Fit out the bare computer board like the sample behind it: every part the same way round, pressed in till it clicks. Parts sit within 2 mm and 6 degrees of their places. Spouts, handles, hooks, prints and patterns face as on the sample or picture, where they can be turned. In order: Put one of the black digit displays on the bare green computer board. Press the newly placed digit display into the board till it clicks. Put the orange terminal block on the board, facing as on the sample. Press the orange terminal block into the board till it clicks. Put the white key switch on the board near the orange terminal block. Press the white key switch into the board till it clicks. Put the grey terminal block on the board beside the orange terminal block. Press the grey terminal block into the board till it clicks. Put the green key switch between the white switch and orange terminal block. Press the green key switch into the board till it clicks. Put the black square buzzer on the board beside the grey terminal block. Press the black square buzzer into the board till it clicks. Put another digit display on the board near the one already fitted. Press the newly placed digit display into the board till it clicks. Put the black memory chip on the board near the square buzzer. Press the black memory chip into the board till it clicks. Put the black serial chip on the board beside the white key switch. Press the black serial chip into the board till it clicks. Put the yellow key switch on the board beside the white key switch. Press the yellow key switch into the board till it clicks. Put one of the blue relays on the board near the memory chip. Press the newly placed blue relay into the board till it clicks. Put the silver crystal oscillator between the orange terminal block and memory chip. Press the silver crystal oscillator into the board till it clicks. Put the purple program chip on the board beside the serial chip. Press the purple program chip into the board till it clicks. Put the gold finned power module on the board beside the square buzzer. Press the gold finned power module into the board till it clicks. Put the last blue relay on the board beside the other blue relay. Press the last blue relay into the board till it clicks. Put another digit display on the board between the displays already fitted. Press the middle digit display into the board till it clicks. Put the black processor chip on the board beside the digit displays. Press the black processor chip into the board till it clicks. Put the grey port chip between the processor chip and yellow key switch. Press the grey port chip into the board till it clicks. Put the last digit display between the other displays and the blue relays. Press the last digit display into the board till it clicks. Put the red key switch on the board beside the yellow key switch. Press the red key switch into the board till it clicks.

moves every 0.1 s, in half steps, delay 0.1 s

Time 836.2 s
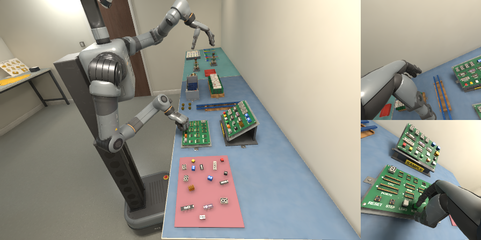C534 R486654450504600501591497459005t516529623i525558622m506544575r487540566e409612387 L526549505500600500403500477096t517513622i529394623m506393625r482393621e451537567

R495518502i501512504
R496506499t500497500i501516504
R508492484498500506500i501516503e505500491
R524482462499504504500i501516503e508498484
R540478435499506502500i501505500e507494475
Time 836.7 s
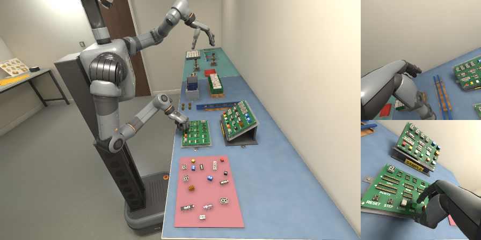C534 R486653449501600500591499459013t516527623i525569626m506544575r487540566e409613386 L526550505500600500403500477096t517513622i529394623m506393625r482393621e451537567

R549484413500508500500i500494499e504490463
R558490402500510500500i499491498e506488460
R562494395500510500500e509488461
R563498393500510500500e511490463
R562498395498510499500e514490467
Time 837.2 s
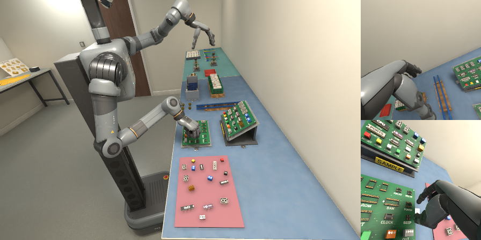C534 R501649423500600501587500451013t516526623i525567625m506544575r487540566e411610377 L526549505500600500403500477096t517513622i529394623m506393625r482393621e451537567

R562498395498510499500e518490468
R563498393500512500500e521490469
R563500393500512500500e524492473
R562502395499510497500e528492474
R561506398499510497500e529492476
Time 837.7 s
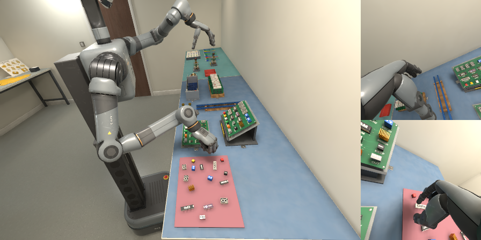C534 R518650393499600501582501443012t516526623i525566625m506544575r487540566e416608368 L527549505500600500403500477096t517513622i529394623m506393625r482393621e451537567

R557512403498510499500e533492480
R547522419498508499500
R534528440498506499500
R518528466
R507524486
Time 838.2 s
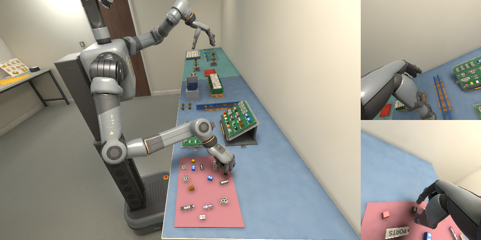C534 R531655372499600500578500437012t516526623i525566625m506544575r487540566e424606363 L527549505500600500403500477096t517513622i529394623m506393625r482393621e451537567

R501514496
hold
hold
R500502500
hold
hold
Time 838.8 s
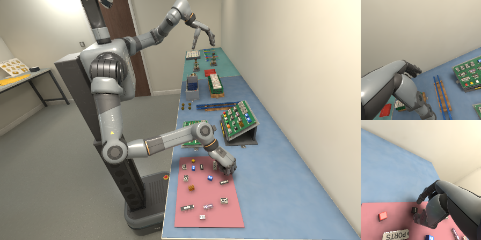C534 R532658371500600500578500437012t516526623i525566625m506544575r487540566e425606364 L527549505500600500403500477096t517513622i529394623m506393625r482393621e451537567

R499508502
R499516502500502500500i500497500
R500518500t501503501i500494500
R500516500
Rt500504501i499494500
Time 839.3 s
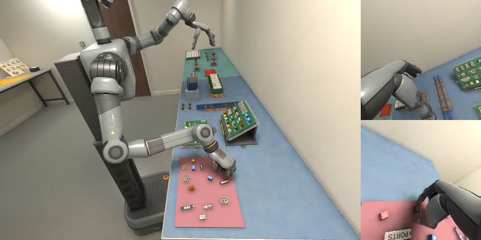C534 R532660371500600500577500436012t516526623i525565625m506544575r487540566e425607365 L527549505500600500403500477096t517513622i529394623m506393625r482393621e451537567

Rt500505500i499494500
Rt500506500i499494500
Rt501503499i500498499
R500498500t501506498i500494497m500500499
R499486502502498501500t501510497i499490496m500500497r500500497
